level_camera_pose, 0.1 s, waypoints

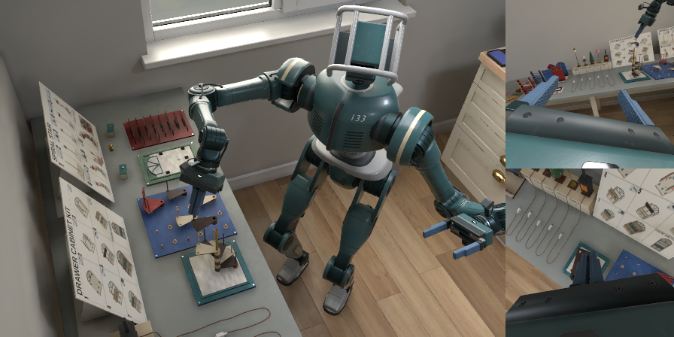R -121 1119 897, -23 84 -49, -91 0 42, 3. L 546 1124 807, -91 7 -40, -34 41 84, 110. Base. Camera 1411, 3 73 69, 100 -4 0
R470780474477584451409500542003 L637781452409507460466541584110 B500500500

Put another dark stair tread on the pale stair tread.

R471780471476584451410500543005
